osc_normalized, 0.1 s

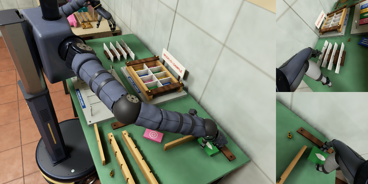R 430 -727 45, 0 0 -100, 98 -20 0, 49, tips 15 15 124, 24 79 125, 6 79 125, -10 42 57, -22 42 51. L 460 269 173, 0 0 -100, -58 82 0, 96, tips 15 12 123, 21 -106 124, 4 -106 125, -13 -107 122, -28 -104 102. Base. Camera -175 -884 801, 48 55 -68, 80 -59 9

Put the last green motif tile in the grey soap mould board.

[0.004, 0.000, 0.055, 0.000, 0.000, 0.000, 0.31, 0.006, 0.019, -0.007, -0.006, -0.014, -0.001, -0.001, -0.008, -0.001, 0.004, 0.009, -0.003, 0.000, 0.000, 0.000, 0.000, 0.000, 0.000, 0.000, 0.000, 0.000, -1.00, 0.000, 0.000, 0.000, 0.000, 0.000, 0.000, 0.000, 0.000, 0.000, 0.000, 0.000, 0.000, 0.000, 0.000, 0.000, 0.000, 0.000, 0.000]
